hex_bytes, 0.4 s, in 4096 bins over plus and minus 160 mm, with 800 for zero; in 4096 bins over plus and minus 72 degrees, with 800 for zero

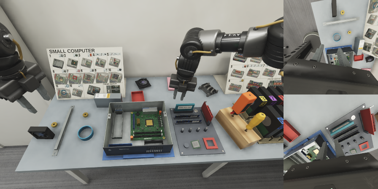R 182 512 461, 0 100 0, 97 0 -25, 24. L -329 343 284, 0 100 0, 32 0 95, 44. Base. Head -3 47. Camera 650, 0 73 68, 100 0 0

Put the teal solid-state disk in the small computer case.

8AA95483F801802C65C73800800800800800800989800800800800800
